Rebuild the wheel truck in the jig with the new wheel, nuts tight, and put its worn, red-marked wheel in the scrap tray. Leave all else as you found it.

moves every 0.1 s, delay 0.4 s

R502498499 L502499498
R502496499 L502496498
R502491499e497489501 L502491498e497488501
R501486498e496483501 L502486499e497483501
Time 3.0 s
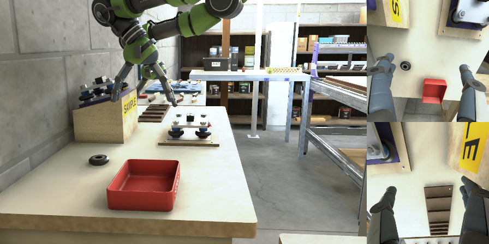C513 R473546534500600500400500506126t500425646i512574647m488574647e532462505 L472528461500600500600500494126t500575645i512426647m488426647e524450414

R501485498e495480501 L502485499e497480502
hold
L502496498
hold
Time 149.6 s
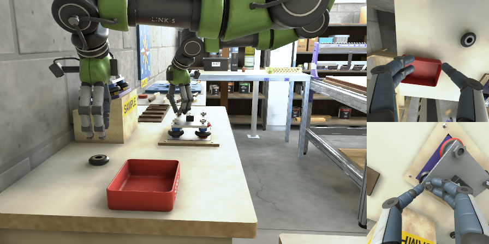C513 R496548514501600499555499417016t500483644i512516646m488517645e592477498 L459534405500600500499500600053t500536645i512465646m488465646e545475392

R503499500500568500500t500499500
R503499500500568499500
R503498500500568499500
R503498500500568499500
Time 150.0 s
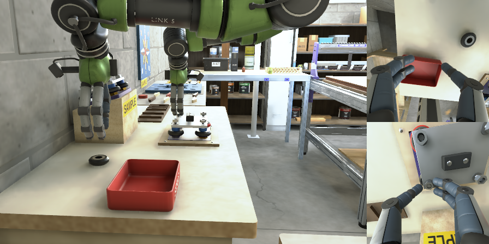C513 R496548514499600500478499402020t500481645i512518647m488518646e578471497 L458534405500600500499500600053t500536645i512465646m488465646e545475392

R503498500500568500500
R503498500500569500500
R503498500499569500500
R502498499499569500500
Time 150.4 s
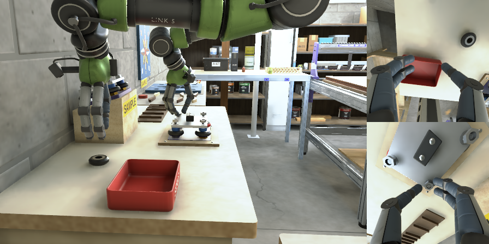C513 R496548514499600500415499447022t500480645i512519647m488519646e564461500 L458534405500600500499500600053t500536645i512465646m488465646e545475392

R502499499499568500500
R502499499499568500500
R501499499499568500500
R501499500499568501500
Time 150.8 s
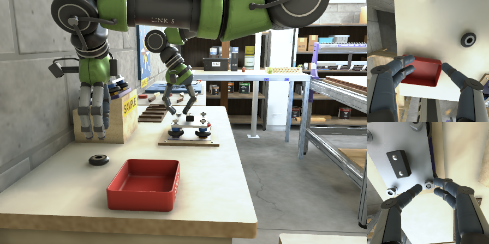C513 R496548514499600501403499525022t500480645i512519647m488519646e557455506 L458534405500600500499500600053t500536645i512465646m488465646e545475392

R501499500499568501500
R501499500499568501500
R501499500499569500500
R500499500500569500500
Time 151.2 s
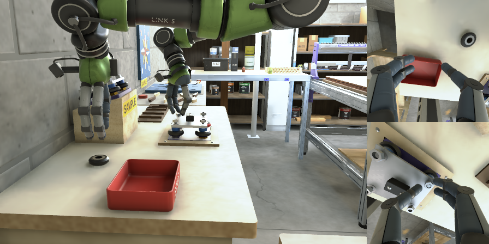C513 R496548513500600501450499587022t500480645i512519647m488519646e565462510 L459534405500600500499500600053t500536645i512465646m488465646e545475392

R500499500500566501500
R500499499500548501500
hold
R501499500500509501500
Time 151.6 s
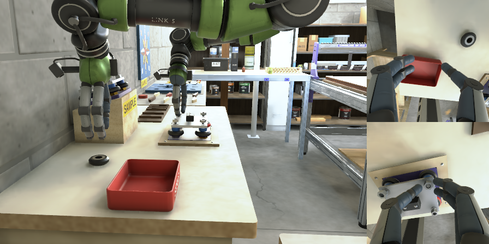C513 R495548514500600501528499596022t500480645i512519647m488519646e580472509 L459534405500600500499500600053t500536645i512465646m488465646e545475392

hold
hold
hold
R501502500t500504500i500495500m500496500
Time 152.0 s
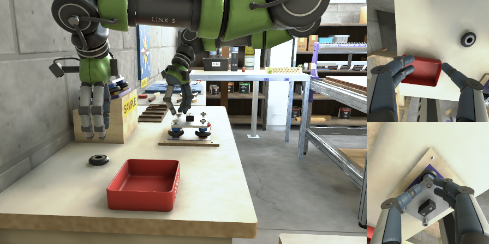C513 R495548513500600500572500570022t500480645i512519647m488519646e590477505 L459534405500600500499500600053t500536645i512465646m488465646e545475392

R501504500500499500500
R501504500t500504500i500495500m500496500
Rt500504500i500495500m500496500
R501500500500498500500t500504500m500496500
R501500500500493500500t500504500i500499500m500496500
